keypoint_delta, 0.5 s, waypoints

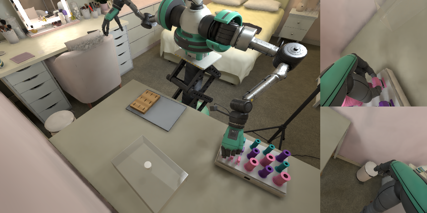R -316 413 1091, 0 100 0, -78 0 -63, 96, tips 15 -12 123, 21 106 124, 4 106 125, -13 107 122, -28 104 102. L 280 645 322, 16 98 -10, 49 1 87, 10, tips 15 -29 124, 15 -63 125, 6 -45 63, -10 -42 56, -22 -42 51. Base. Camera 719, -1 73 69, 100 2 0

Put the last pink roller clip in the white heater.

R500500500 L499484500502500504497500495t500504500i500496500m500500500r500500500l500500500 B500500500
